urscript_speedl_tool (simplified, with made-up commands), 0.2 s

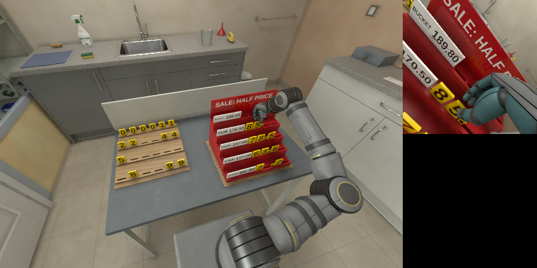R 265 492 572, 6 100 3, -29 -1 96, 16, tips 13 25 105, 18 54 105, 4 54 105. Base. Head -17 46. Camera 697, 0 72 70, 100 0 0

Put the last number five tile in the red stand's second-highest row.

speedl(in_tool([0.143, -0.001, -0.040, 0.00, 0.00, 0.00]), a=5)
rq_move(205)
set_thumb([0.000, 0.000, 0.000])
set_index([0.000, 0.000, 0.000])
set_middle([0.000, 0.000, 0.000])
set_base([0.000, 0.000, 0.00])
set_head([0.00, 0.00])
